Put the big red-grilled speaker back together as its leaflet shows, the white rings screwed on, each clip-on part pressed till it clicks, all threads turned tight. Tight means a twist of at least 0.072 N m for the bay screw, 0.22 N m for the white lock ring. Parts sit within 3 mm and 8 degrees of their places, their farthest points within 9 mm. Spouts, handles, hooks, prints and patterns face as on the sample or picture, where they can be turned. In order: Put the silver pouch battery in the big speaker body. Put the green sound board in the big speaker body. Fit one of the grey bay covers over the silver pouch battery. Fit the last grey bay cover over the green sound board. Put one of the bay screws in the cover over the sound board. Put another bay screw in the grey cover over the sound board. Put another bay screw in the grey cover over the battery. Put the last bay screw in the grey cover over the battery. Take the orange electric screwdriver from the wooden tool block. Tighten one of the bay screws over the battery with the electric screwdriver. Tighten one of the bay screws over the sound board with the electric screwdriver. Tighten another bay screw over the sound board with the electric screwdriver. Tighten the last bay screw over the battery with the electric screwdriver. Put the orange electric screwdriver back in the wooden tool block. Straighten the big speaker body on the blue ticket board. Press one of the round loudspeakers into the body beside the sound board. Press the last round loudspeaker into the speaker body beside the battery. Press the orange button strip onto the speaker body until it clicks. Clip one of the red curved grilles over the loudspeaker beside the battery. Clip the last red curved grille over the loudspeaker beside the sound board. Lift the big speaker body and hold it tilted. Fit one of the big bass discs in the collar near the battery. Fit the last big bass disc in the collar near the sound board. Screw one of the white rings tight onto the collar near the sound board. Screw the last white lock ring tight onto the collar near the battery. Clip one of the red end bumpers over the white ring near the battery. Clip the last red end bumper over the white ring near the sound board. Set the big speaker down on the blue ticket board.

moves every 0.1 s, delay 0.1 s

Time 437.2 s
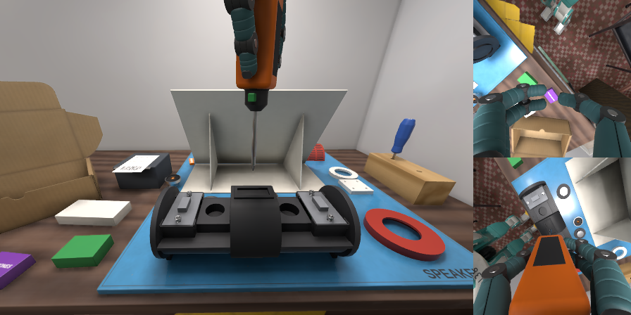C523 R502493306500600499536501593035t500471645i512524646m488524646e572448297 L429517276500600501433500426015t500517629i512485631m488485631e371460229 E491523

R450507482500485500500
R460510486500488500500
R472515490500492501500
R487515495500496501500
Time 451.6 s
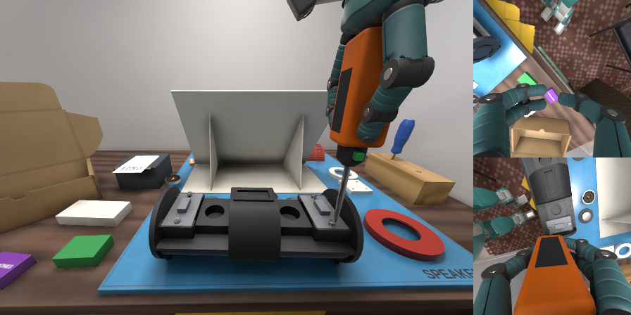C523 R535507298503600499521501598035t500471644i512524646m488524646e606456286 L429518276500600501433500426015t500517629i512485631m488485631e371460229 E491523

hold
R501505501501501499500
hold
hold
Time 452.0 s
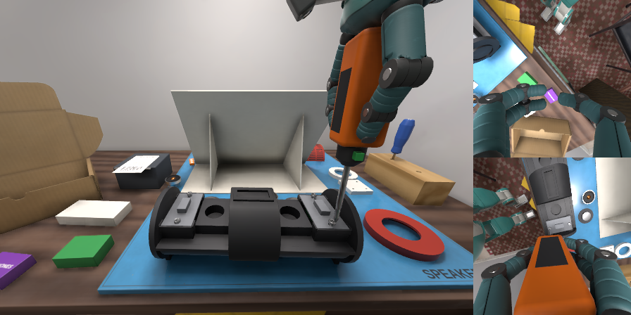C523 R535507298503600499522501598035t500471644i512524646m488524646e606456286 L429518276500600501433500426015t500517629i512485631m488485631e371460229 E491523

hold
hold
hold
hold
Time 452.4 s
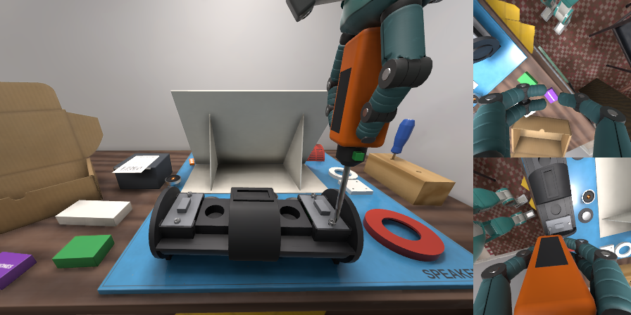C523 R535507298503600499522501597035t500471644i512524646m488524646e606456286 L429518276500600501433500426015t500517629i512485631m488485631e371460229 E491523

hold
hold
hold
hold
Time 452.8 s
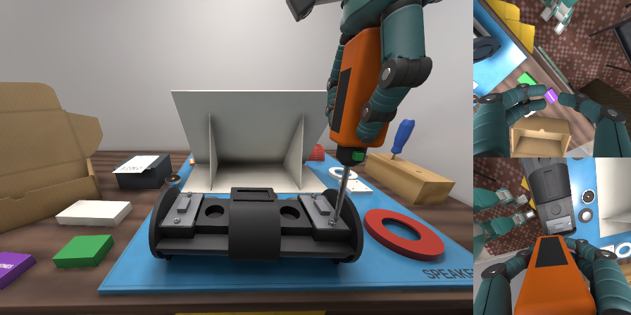C523 R535507298503600499522501597035t500471644i512524646m488524646e606456286 L429518276500600501433500426015t500517629i512485631m488485631e371460229 E491523

hold
hold
hold
hold
